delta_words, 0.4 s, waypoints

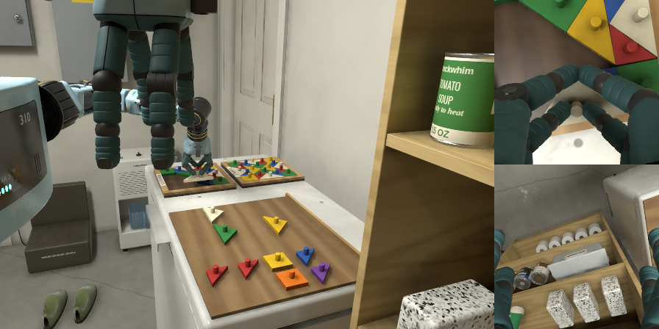R -77 74 307, 0 100 0, -3 0 100, 112, tips 19 -66 131, 19 66 131, -19 66 131, -19 -66 131. L -152 402 1128, -7 91 42, 99 0 17, 0, tips 19 8 130, 19 -5 130, -19 -12 131, -19 12 131. Base. Camera 473, 1 32 95, 100 -2 0

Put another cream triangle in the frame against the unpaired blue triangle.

R right 0 tipaway 0 L down 22 away 1 tipaway 0t500499499i500504498m500505498r500496498 B500500500
